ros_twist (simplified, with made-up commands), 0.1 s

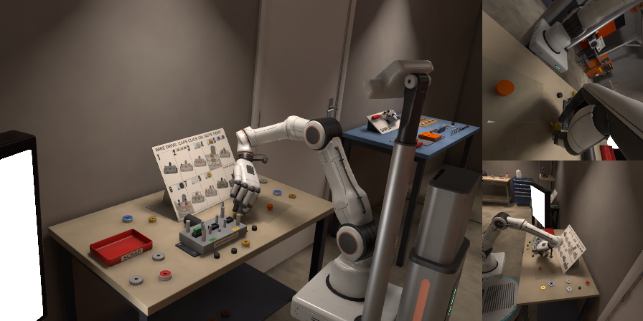R 560 -30 37, 20 33 -92, -86 50 0, 9, tips 22 45 176, 22 88 178, 9 62 105, -14 57 94, -30 55 84. Base. Camera -326 1218 794, 55 -77 -34, -80 -60 6

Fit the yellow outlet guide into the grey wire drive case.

twist: {linear: {x: 0.000, y: -0.003, z: -0.049}, angular: {x: 0.00, y: 0.00, z: 0.00}}
gripper: {position: 0.010}
thumb: {thumb_x: 0.000, thumb_y: 0.000, thumb_z: 0.000}
index: {index_x: 0.000, index_y: 0.000, index_z: 0.000}
middle: {middle_x: 0.000, middle_y: 0.000, middle_z: 0.000}
ring: {ring_x: 0.000, ring_y: 0.000, ring_z: 0.000}
little: {little_x: 0.000, little_y: 0.000, little_z: 0.000}
cmd_vel: {linear: {x: 0.000, y: 0.000}, angular: {z: 0.00}}
